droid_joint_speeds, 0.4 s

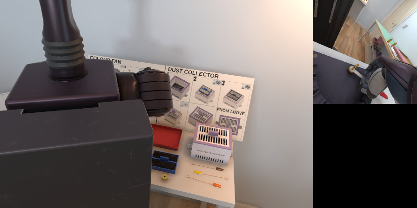R joints 51 18 -84 78 90 -63 -79, 379 51 15, 3 1 -100, -61 79 -2, 0, tips 14 29 90, 16 46 92, 6 37 54, -8 33 50, -17 32 46. Torso joints 751. Base. Camera -360 -62 722, 81 -22 -55, -23 -97 5

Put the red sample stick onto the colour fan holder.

[0.00, 0.00, 0.00, 0.00, 0.00, 0.00, 0.00, 0.89, 0.000, -0.014, 0.000, -0.003, 0.023, -0.002, 0.000, 0.000, 0.011, 0.000, -0.001, 0.007, -0.001, 0.000, 0.007, 0.000, 0.000, 0.000, 0.000]
